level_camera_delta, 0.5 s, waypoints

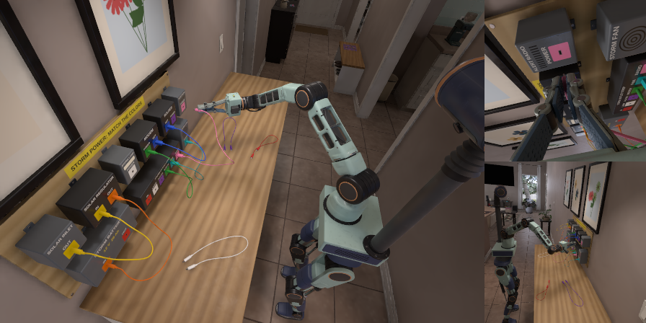R -144 632 946, -95 1 -32, 0 100 2, 7. Base. Camera 992, 5 71 70, 100 -7 0

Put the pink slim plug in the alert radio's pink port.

R475501507499502500493
